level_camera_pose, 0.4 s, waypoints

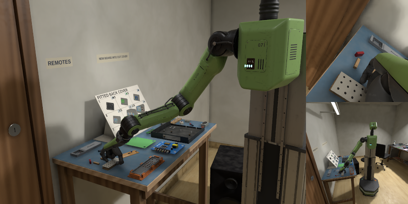R -202 528 1082, 0 100 -1, -86 1 51, 30, tips 16 16 107, 16 77 107, 6 44 75, -10 40 66. Base. Camera 534, -1 22 98, 100 3 0
R450632520500600499414501551030t500500500i500500500m500500500r500500500 B500500500

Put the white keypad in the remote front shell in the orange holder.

R450632521500600499414501551025t501505499i501495500
